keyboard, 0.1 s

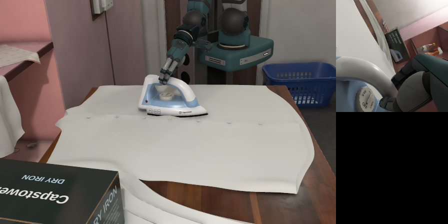R -23 423 1107, -42 89 -17, -23 -29 -93, 22, tips 14 29 124, 16 66 125, 4 66 125. Camera 533, -2 44 90, 100 5 0

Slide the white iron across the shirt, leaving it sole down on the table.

> d8 r1 w5 x15
